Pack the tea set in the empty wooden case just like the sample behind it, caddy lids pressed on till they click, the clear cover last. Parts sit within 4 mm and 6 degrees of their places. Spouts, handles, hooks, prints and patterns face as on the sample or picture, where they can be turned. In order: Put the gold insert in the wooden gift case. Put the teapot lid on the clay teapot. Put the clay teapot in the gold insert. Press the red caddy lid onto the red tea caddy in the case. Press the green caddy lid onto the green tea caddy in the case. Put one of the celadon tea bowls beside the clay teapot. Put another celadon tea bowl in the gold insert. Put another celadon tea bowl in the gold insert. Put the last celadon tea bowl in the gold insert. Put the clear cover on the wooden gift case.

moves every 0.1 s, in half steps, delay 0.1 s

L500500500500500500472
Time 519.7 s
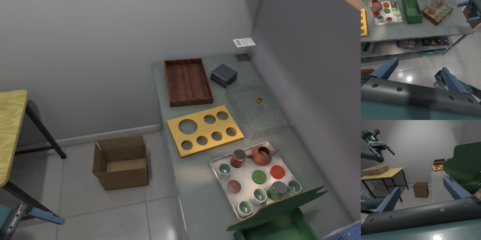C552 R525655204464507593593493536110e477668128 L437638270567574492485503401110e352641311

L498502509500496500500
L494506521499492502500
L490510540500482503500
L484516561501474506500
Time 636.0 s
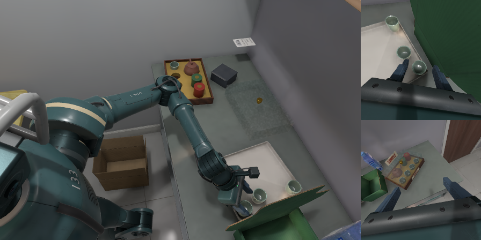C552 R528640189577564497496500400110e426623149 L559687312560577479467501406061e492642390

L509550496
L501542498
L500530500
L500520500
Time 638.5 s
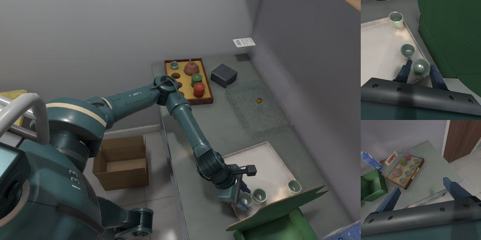C552 R528640189577564497496500400110e426623149 L558688318562577481471500404046e489642394

L464464607502478501500
L462472610500476502500
L462478610500476500500
L462482610500476500500
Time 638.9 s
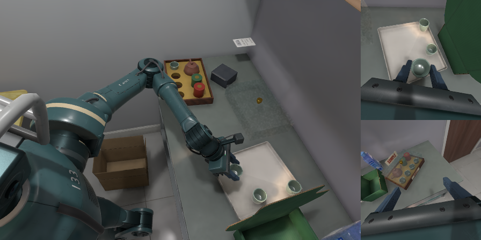C552 R528640189577564497496500400110e426623149 L550679339564577492487500401046e475635407

L461484612502476500500
L461488612500476500500
L461490614500474500500
L461492612500474502500
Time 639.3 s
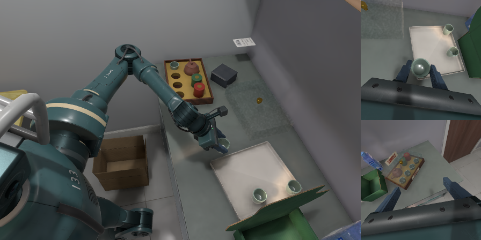C552 R528640189577564497496500400110e426623149 L542676363564576503504500400046e456628416

L461494612500476502500
L460496610500476500500
L459498613500474500500
L461498612502476500500e425478497
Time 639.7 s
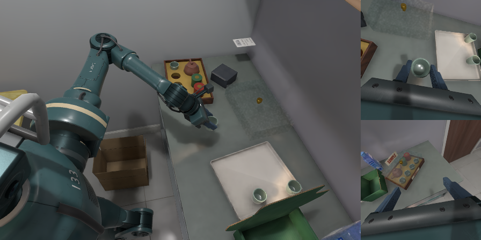C552 R528640189577564497496500400110e426623149 L533674387562577515522500403046e437620418

L461500612502476501500e437482492
L461502612500474500500
L459504613500474502500
L459502613500476500500
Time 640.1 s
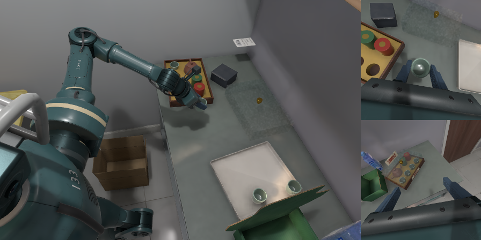C552 R528641189577564497496500400110e426623149 L525674410559577526540501408046e423615417

L459506613500476500500
L459506613500476500500
L459508613500474500500e480498494
L458510611502476500500
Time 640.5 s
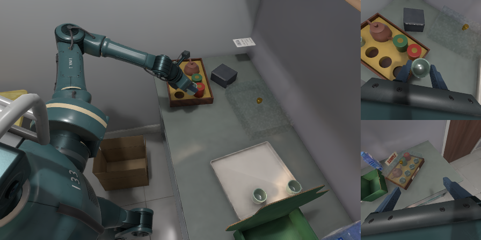C552 R528640189577564497496500400110e426623149 L516675434553577536555501417046e415611415

L460512610502476500500
L458514611500476502500
L459518606500476502500
L462522601500476500500
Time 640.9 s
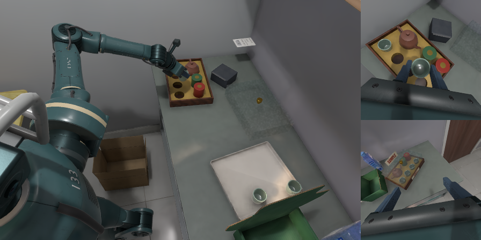C552 R528640189577564497496500400110e426623149 L506677458546577545569501428046e413611414

L468526584500480500500
L477528559500486500500
L488524529
L496518509
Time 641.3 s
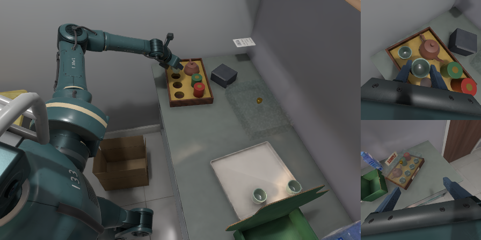C552 R528640189577564497496500400110e426623149 L499682476539577551579501438046e417612416

L500510500e500512502
L500506500e498508500
hold
L500502500
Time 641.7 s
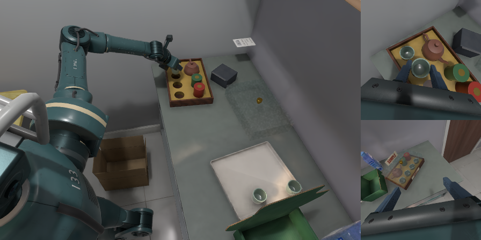C552 R528640189577564497496500400110e426623149 L499685477539577551579501439046e418614416

hold
hold
hold
L500512498502500500500
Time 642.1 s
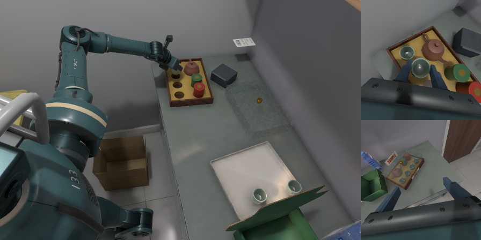C552 R528640189577564497496500400110e426623149 L499686477538577551579501439046e418614416

L500524498
L500530498
L500528500
L500528500
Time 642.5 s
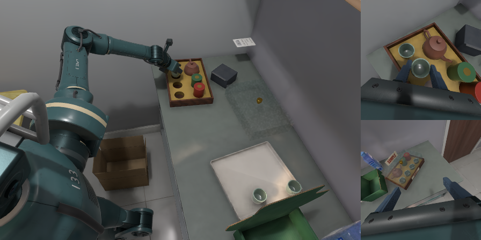C552 R528640189577564497496500400110e426623149 L499691477539576552579502439046e419614416

L500526500
L500522500
L500516500
L500508500
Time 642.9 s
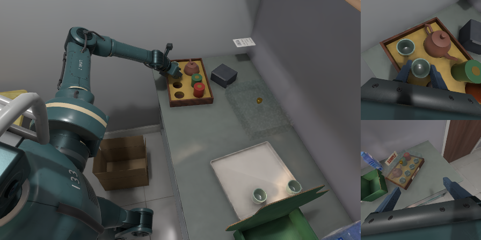C552 R528640189577564497496500400110e426623149 L499696477539576552579502439046e422616417

L500502500
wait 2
L500502500500500500510
L500502500500500500508
hold
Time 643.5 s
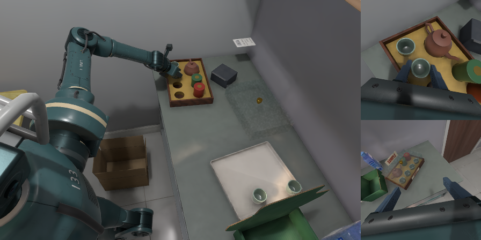C552 R528640189577564497496500400110e426623149 L499696477539576552579501439051e422616417

hold
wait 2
L500486500
L501468498
L504452491500502500500
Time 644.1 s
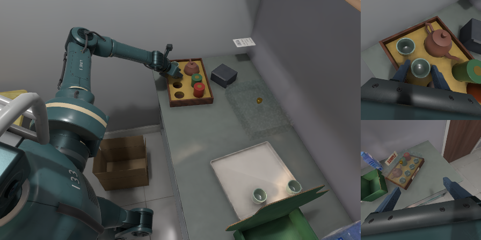C552 R528640189577564497496500400110e426623149 L499696477539576552579501439054e422616417

L511444477500506500500
L525442449502512500500
L536448426501518498507
L544458409501522498500e480498494
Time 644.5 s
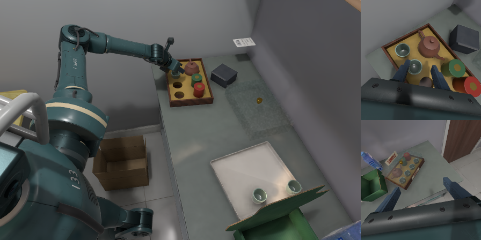C552 R528640189577564497496500400110e426623149 L502684471541576551576502436054e417613416

L547468405501522498500
L550476400501524498500
L548482400501524498500
L550484398501524498500
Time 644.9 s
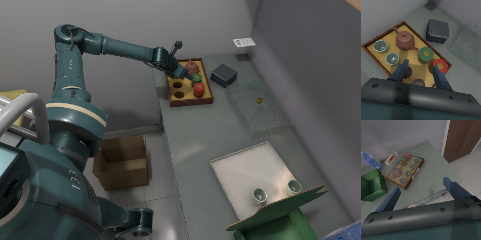C552 R528640189577564497496500400110e426623149 L512677451550574544565501424061e415612415

L550486398501524496500
L548490400501524496500
L548492398501524498500
L550494398501524498500
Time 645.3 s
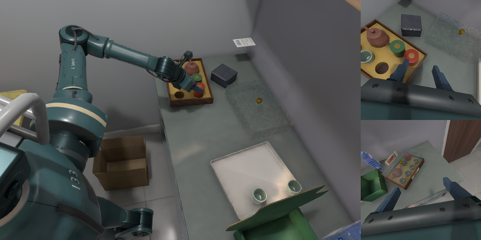C552 R528640189577564497496500400110e426623149 L522674430559573535551501414061e419614416

L549496396501524496500
L548498398501524496500
L547498396500526498500
L548498398500524498500
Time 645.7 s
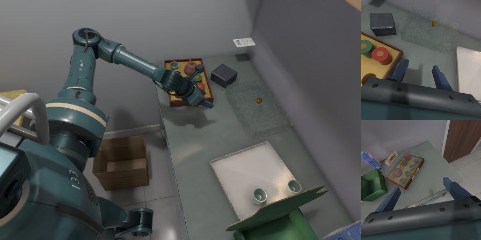C552 R528640189577564497496500400110e426623149 L533674408566571525535501406061e428617418

L547500396501524496500
L547502396501524496500
L547502396500524498500
L547504396500526498500
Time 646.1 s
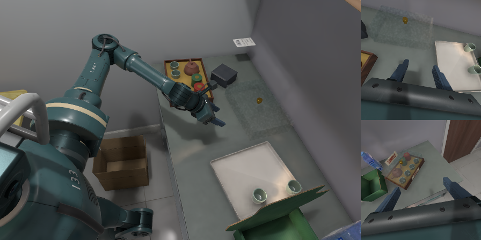C552 R528640189577564497496500400110e426623149 L543674386571569513518501402061e442623418

L547506396499526496500
L546506399499524496500e577526478
L547508396499524496500e581522470
L547508396501524496500e579522467
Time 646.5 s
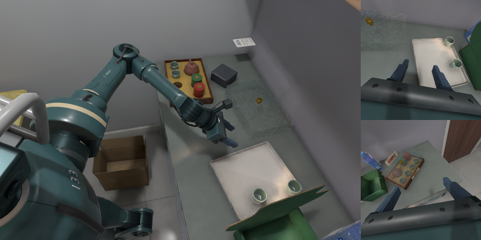C552 R528640189577564497496500400110e426623149 L553675364573568500500500400061e459629415

L545512397499524496500e575526462
L544514399499524496500e572526456
L545516397499524496500e571522452
L541520406500522498500
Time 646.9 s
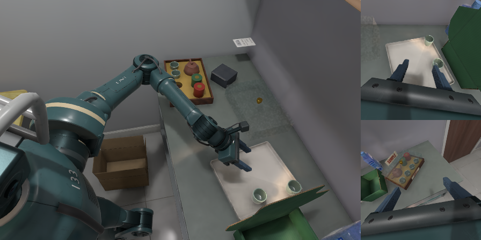C552 R528640189577564497496500400110e426623149 L564678342574566487482500402061e475634406

L536522417500520498500
L523522443500514498500
L513518468500508498500
L505512488
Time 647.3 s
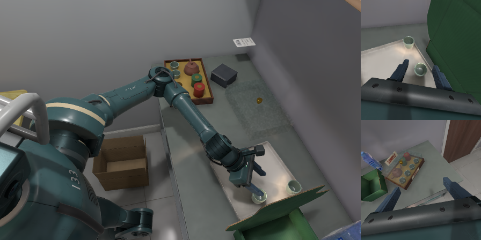C552 R528640189577564497496500400110e426623149 L571682325572565477468501405061e487639397

L503506495
hold
L500502498
hold
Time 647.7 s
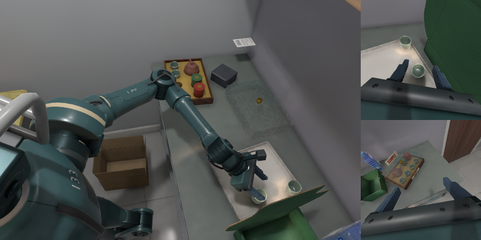C552 R528640189577564497496500400110e426623149 L572684323572565475467501406061e488640396

L500500500
hold
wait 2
L506510499
L509522496
